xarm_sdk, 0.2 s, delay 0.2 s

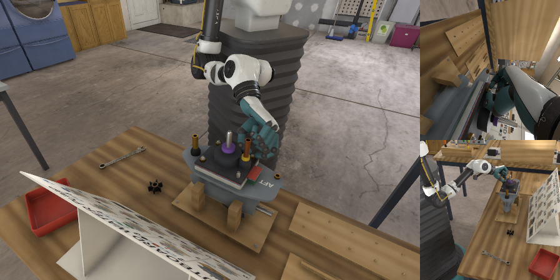R 474 -342 199, 38 -61 -70, 84 54 0, 1, tips 17 34 106, 19 58 107, 7 43 68, -10 40 61, -21 40 55. Base. Camera 796 -610 562, -71 35 -61, 44 90 1
arm.set_servo_cartesian([474.5, -342.2, 199.4, -179.8, 45.9, 122.7])
arm.set_gripper_position(11)
arm.move_thumb(17.4, 34.3, 106.3)
arm.move_index(18.8, 57.9, 107.4)
arm.move_middle(6.5, 43.2, 68.2)
arm.move_ring(-10.0, 39.9, 60.7)
arm.move_little(-21.3, 39.5, 54.9)
base.move(0.0, 0.0, 0.0)

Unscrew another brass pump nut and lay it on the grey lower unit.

arm.set_servo_cartesian([469.6, -344.5, 197.7, -179.8, 45.7, 92.4])
arm.set_gripper_position(64)
arm.move_thumb(16.3, 30.3, 106.5)
arm.move_index(17.8, 61.9, 107.4)
arm.move_middle(6.5, 43.3, 69.9)
arm.move_ring(-10.1, 40.0, 61.7)
arm.move_little(-21.5, 39.5, 55.6)
base.move(0.0, -0.1, 0.0)
